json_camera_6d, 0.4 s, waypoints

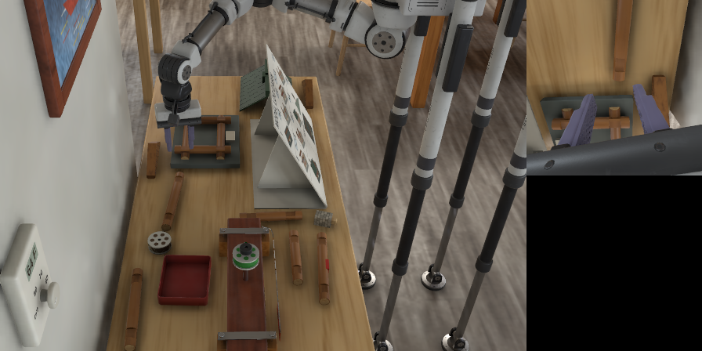R -217 -81 1634, -3 78 62, -97 12 -20, 45. Base. Camera 1094, 3 -78 -63
{"arm": {"position": [-0.217, -0.081, 1.634], "rotation": [0.231, 0.611, -0.757, -0.973, 0.123, -0.197], "gripper": 0.045}, "base": [0.000, 0.000, 0.000]}

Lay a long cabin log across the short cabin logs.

{"arm": {"position": [-0.227, -0.071, 1.612], "rotation": [-0.051, 0.620, -0.783, -0.998, -0.053, 0.023], "gripper": 0.045}, "base": [0.000, 0.000, 0.000]}
